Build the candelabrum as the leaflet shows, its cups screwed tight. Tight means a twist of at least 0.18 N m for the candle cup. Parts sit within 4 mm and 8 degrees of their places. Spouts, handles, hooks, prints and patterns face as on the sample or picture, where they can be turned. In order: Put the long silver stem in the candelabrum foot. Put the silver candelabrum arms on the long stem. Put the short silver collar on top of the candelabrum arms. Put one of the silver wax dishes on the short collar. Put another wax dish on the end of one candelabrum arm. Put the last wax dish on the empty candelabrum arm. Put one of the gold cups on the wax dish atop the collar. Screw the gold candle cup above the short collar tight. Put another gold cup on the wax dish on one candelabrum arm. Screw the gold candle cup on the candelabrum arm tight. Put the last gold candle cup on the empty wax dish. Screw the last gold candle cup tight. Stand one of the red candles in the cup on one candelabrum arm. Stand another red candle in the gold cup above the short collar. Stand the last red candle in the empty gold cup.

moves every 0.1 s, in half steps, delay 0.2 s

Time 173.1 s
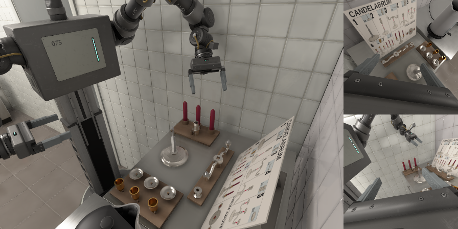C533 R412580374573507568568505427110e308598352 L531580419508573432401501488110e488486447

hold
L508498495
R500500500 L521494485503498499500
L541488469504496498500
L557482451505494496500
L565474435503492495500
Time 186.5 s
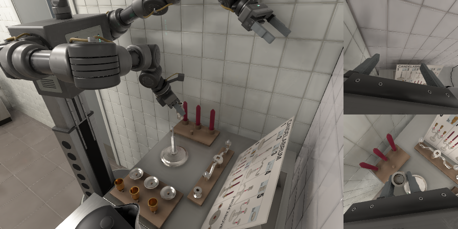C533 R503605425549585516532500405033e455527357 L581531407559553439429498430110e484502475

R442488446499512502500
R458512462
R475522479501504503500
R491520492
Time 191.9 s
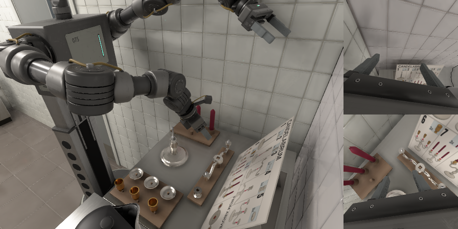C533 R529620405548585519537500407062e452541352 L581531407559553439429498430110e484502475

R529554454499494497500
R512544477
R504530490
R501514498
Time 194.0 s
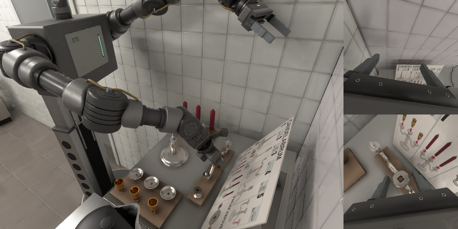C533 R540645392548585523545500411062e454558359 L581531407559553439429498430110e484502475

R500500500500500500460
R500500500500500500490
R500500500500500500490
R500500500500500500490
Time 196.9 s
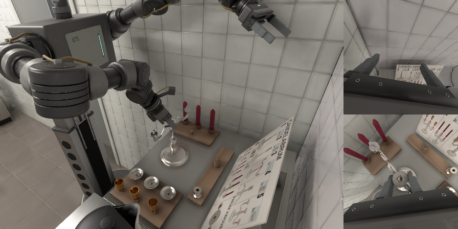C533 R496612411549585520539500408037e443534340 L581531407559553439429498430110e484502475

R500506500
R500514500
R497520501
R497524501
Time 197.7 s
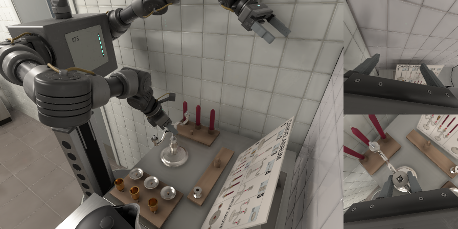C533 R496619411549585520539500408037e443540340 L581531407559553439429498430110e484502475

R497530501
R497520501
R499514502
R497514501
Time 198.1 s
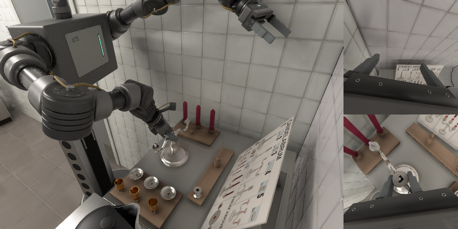C533 R496628411549585520539500408037e442548341 L581531407559553439429498430110e484502475

hold
hold
hold
R499502502500500500515
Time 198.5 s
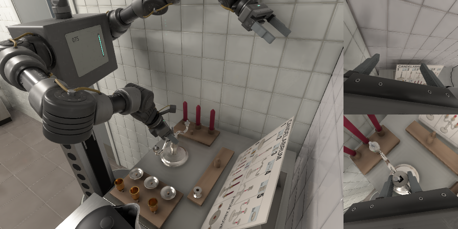C533 R496630411549585520539500408037e442550340 L581531407559553439429498430110e484502475

hold
hold
hold
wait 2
R498498499
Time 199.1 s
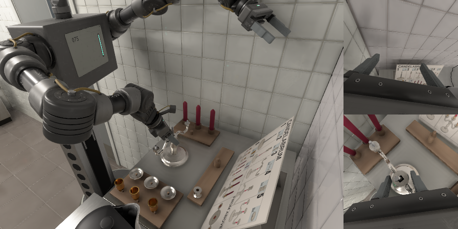C533 R496630411549585521539500408052e442550341 L581531407559553439429498430110e484502475

hold
hold
hold
R502484501e506480502
R500466500
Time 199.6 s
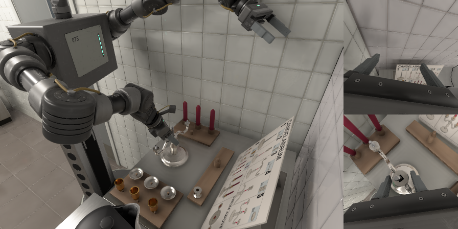C533 R496630411549585521539500408052e442550340 L581531407559553439429498430110e484502475

R500440500
R499422502
R500412500
R500414500
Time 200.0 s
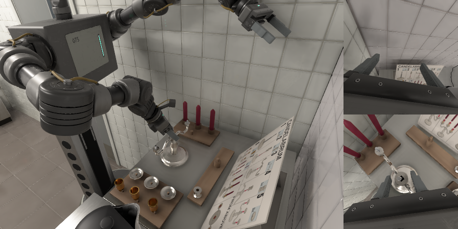C533 R496622411549584521539500408052e442545340 L581531407559553439429498430110e484502475

R503432492501502503500
R508454479499504502500
R518480452500512500500
R530502427500524500500e476494478
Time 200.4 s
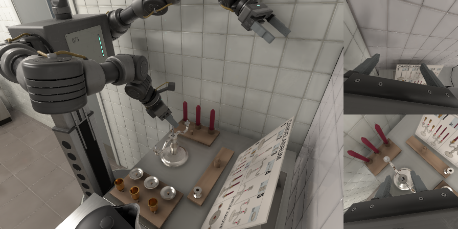C533 R496606410549585520538500408052e442532340 L581531407559553439429498430110e484502475

R537522405502538501500
R539534397500550500500
R538544396499554502500
R535548399499556502500
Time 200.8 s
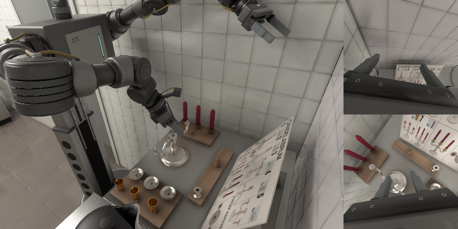C533 R502606397551585513524500403052e438530336 L581531407559553439429498430110e484502475

R534554401500556500500
R532560404498554499500
R531568411497552501500
R527572420499548502500
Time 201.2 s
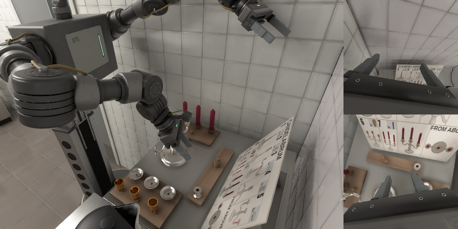C533 R510618373551585490480501402052e438536335 L581531407559553439429498430110e484502475

R520570442500534500500e514542516
R513562461500518500500e507536511
R506546483498506499500e505524508
R503528492
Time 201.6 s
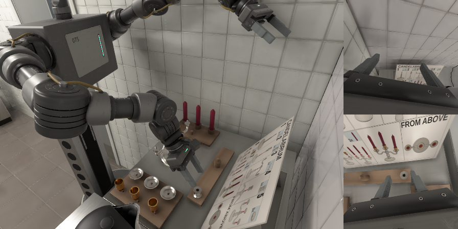C533 R515632359545586476453500412052e441545339 L581531407559553439429498430110e484502475

R500512500
hold
hold
hold
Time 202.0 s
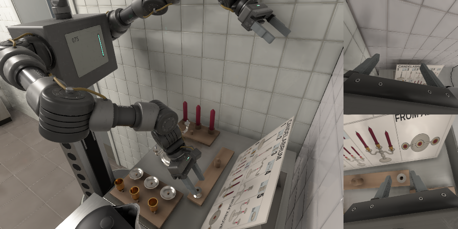C533 R516637357545586475452500412052e441549340 L581531407559553439429498430110e484502475

hold
R500512500
R502526501
R502540501
R502546501
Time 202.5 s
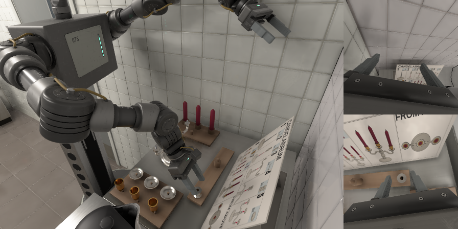C533 R516639357545586475452500412052e441549340 L581531407559553439429498430110e484502475

R500538500
R497524501
R499508502
hold
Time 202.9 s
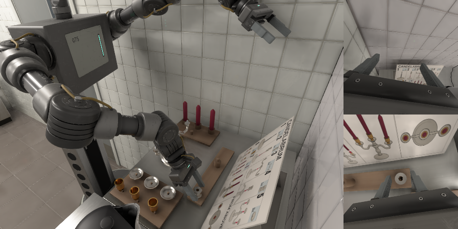C533 R516647357545586475452500412052e442555342 L581531407559553439429498430110e484502475

R500500500
R500500500500500500460
R498500499500500500460
R500500500500500500460
R500500500500500500464
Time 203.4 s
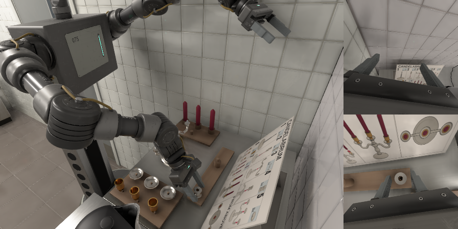C533 R516648357545586475452500412050e442555342 L581531407559553439429498430110e484502475

hold
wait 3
R500484500
R498466503
R494448513500498500500
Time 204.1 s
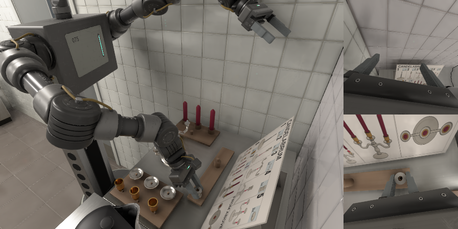C533 R516648357545586475452500412027e442555342 L581531407559553439429498430110e484502475

R489436529500496500500
R481424552500490500500
R476420568500484500500e507448500
R472422577500480500500e510446506
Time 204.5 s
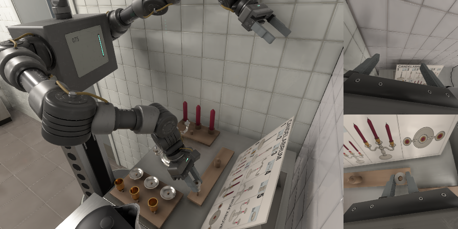C533 R515638360546586476453500412027e441550340 L581531407559553439429498430110e484502475

R469424582499478502500
R468426588499476502500
R466432587502476501500
R465436589502478501500e522446528
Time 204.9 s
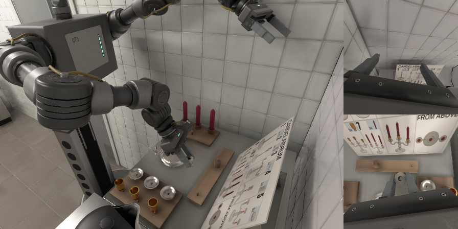C533 R509622375549585482465500406027e443540340 L581531407559553439429498430110e484502475

R464440593500478500500e530426543
R465448596499480502500e536416559
R464460593499482502500e537424568
R470484578499488502500e534460562
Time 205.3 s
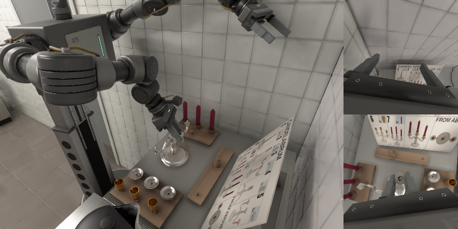C533 R502609392551585490481500402027e448528346 L581531407559553439429498430110e484503475

R476506556e528488546
R488518530
R495520511
R499512502
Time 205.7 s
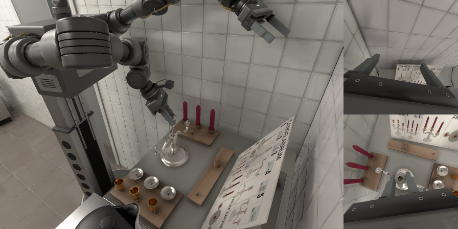C533 R496605409551586494489499401027e454519358 L581531408559553439429498430110e484502475

hold
hold
hold
hold
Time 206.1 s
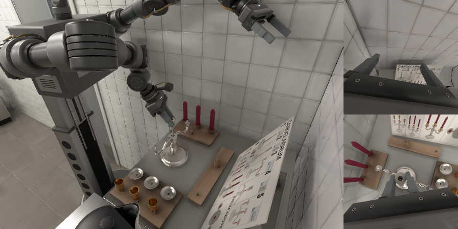C533 R495608410551586494489500401027e456520360 L581531407559553439429498430110e484502475

R500508500
R501516498
R500522500
R500526500
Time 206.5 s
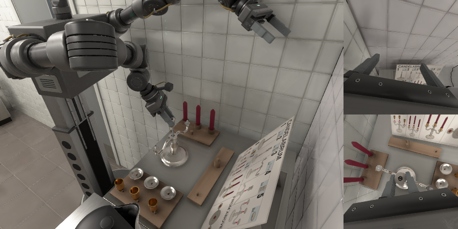C533 R495608410551586494489500401027e456521360 L581531407559553439429498430110e484502475

R498532499
R498536499
R498536499
R498530499
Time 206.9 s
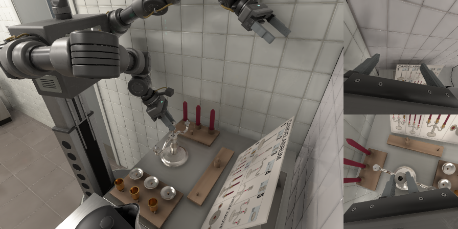C533 R496614410551586494489500401027e457526360 L581531407559553439429498430110e484502475

R498522499
R498516499
hold
R498502499
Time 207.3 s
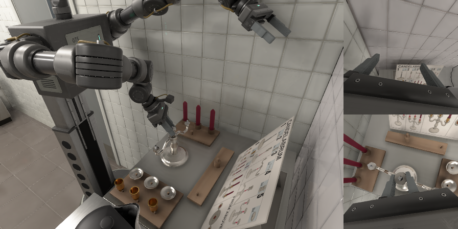C533 R496620410551586494489500401027e457531360 L581531407559553439429498430110e484502475

hold
hold
R500500500500500500500
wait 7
R500500500500500500515
hold
hold
hold
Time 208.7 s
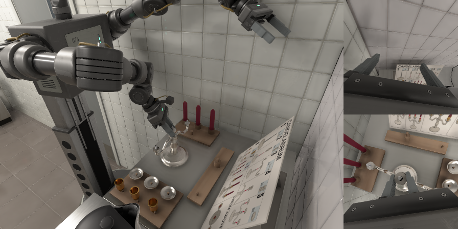C533 R496621410551586494489500401027e457532360 L581531407559553439429498430110e484502475

hold
hold
R498484499
R496466500
R488448500500498500500
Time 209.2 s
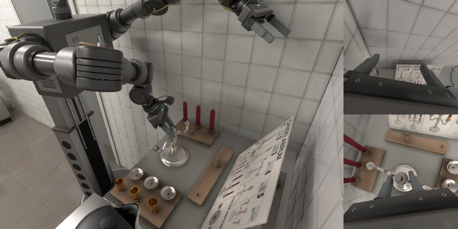C533 R496621410551586494489500401042e457532360 L581531407559553439429498430110e484502475

R472440499500496500507e492436502
R443450492501494503500e484434492
R417472485501490503513
R404504468500488504500
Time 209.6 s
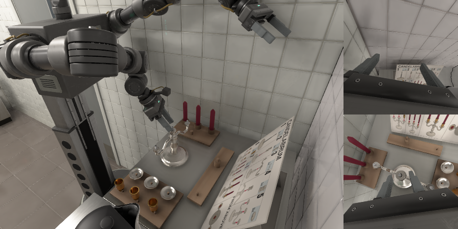C533 R492610409552585495491500400049e456524359 L581531407559553439429498430110e484502475

R408530451500486504508
R423552435501486506500
R443564426501484506507
R467572418500484504500
